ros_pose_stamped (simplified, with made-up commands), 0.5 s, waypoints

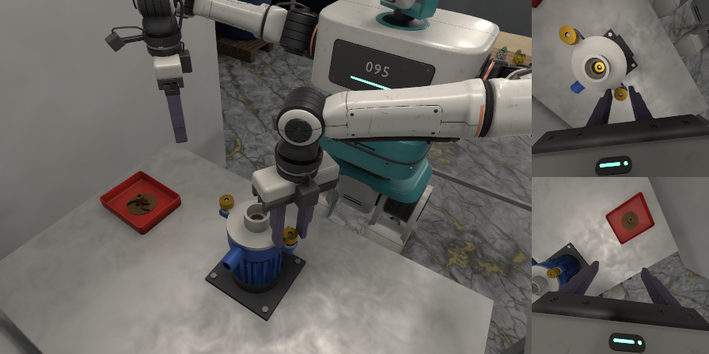R 388 -336 268, 0 0 -100, -62 -79 0, 100. L 452 10 202, 0 0 -100, -88 47 0, 39. Base. Camera 785 188 708, -59 -41 -69, -59 81 2
right_pose: {position: {x: 0.3881, y: -0.3358, z: 0.2677}, orientation: {x: -0.945, y: 0.327, z: -0.001, w: 0.001}}
right_gripper: {position: 0.0997}
left_pose: {position: {x: 0.4523, y: 0.0103, z: 0.2016}, orientation: {x: 0.514, y: -0.858, z: 0.000, w: 0.000}}
left_gripper: {position: 0.0392}
base: {forward: 0.0000, left: 0.0000, turn_left: 0.000}

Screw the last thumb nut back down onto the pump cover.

right_pose: {position: {x: 0.3882, y: -0.3359, z: 0.2675}, orientation: {x: -0.945, y: 0.327, z: -0.001, w: 0.001}}
left_pose: {position: {x: 0.4519, y: 0.0105, z: 0.2015}, orientation: {x: 0.723, y: -0.691, z: 0.000, w: 0.001}}
left_gripper: {position: 0.0002}
base: {forward: -0.0002, left: 0.0000, turn_left: 0.000}
